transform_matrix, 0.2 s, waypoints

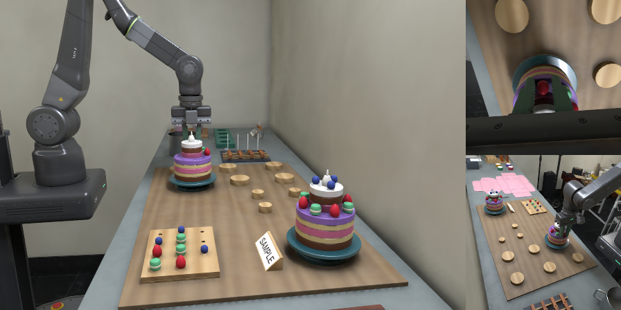R 466 -112 114, 0 0 -100, 100 -3 0, 23. Base. Camera 423 -1140 357, 15 96 -25, 99 -16 0
matrix: 0.028 1.000 -0.001 0.466 1.000 -0.028 0.000 -0.112 0.000 -0.001 -1.000 0.114; gripper: 0.023
base: 0.000 0.000 0.000

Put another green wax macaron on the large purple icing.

matrix: 0.028 1.000 0.000 0.466 1.000 -0.028 0.000 -0.112 0.000 0.000 -1.000 0.120
